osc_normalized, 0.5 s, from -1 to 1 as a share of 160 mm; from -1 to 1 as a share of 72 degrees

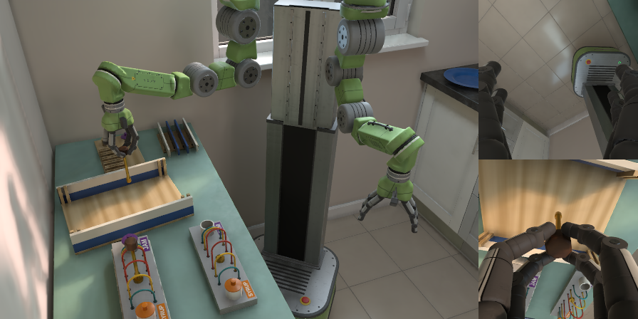R 452 -457 230, -1 0 -100, -88 47 1, 5, tips 19 -10 145, 18 11 146, -18 11 146, -18 -10 146. L 371 377 127, 0 0 -100, 0 -100 0, 126, tips 18 74 147, 18 -74 147, -18 -74 147, -18 74 147. Base. Camera 1428 335 974, -78 -31 -55, -36 93 -1

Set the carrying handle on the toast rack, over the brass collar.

[0.445, 0.566, 0.001, -0.001, 0.003, 0.281, 1.00, 0.000, 0.000, 0.000, 0.000, 0.000, 0.000, 0.000, 0.000, 0.000, 0.000, 0.000, 0.000, 0.000, 0.000, 0.000, 0.000, 0.000, 0.000, -1.00, 0.000, 0.000, 0.000, 0.000, 0.000, 0.000, 0.000, 0.000, 0.000, 0.000, 0.000, 0.000, 0.000, 0.000, 0.000]
